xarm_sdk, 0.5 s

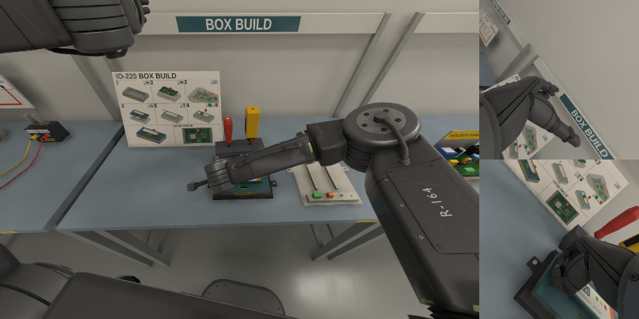R 442 140 36, 8 3 -100, 94 33 9, 1, tips 15 28 91, 16 47 92, 6 36 59, -8 34 53, -18 33 48. L 543 246 483, 93 -37 -1, -37 -93 4, 81, tips 13 10 103, 18 -89 104, 3 -89 105, -11 -90 102, -24 -88 86. Base. Camera 131 15 496, 66 11 -74, 17 -99 0
right.set_servo_cartesian([441.5, 140.0, 36.3, 175.1, -0.1, 109.5])
right.set_gripper_position(7)
right.move_thumb(15.0, 28.2, 90.5)
right.move_index(15.6, 46.7, 92.2)
right.move_middle(5.7, 36.3, 59.2)
right.move_ring(-8.1, 33.9, 52.7)
right.move_little(-17.8, 32.9, 47.5)
left.set_servo_cartesian([543.4, 245.9, 483.1, 103.8, -87.8, 54.3])
left.set_gripper_position(850)
left.move_thumb(12.7, 10.3, 103.3)
left.move_index(17.7, -89.0, 104.3)
left.move_middle(3.3, -89.5, 105.3)
left.move_ring(-10.5, -90.1, 102.1)
left.move_little(-23.6, -87.9, 85.7)
base.move(0.0, 0.0, 0.0)

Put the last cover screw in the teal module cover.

right.set_gripper_position(88)
right.move_thumb(14.0, 23.4, 90.5)
right.move_index(14.6, 54.5, 92.3)
right.move_middle(5.7, 36.3, 59.5)
right.move_ring(-8.2, 34.0, 53.3)
right.move_little(-17.6, 32.9, 48.0)
left.set_servo_cartesian([543.3, 246.1, 483.1, 104.7, -87.8, 53.4])
base.move(-0.2, 0.1, 0.0)
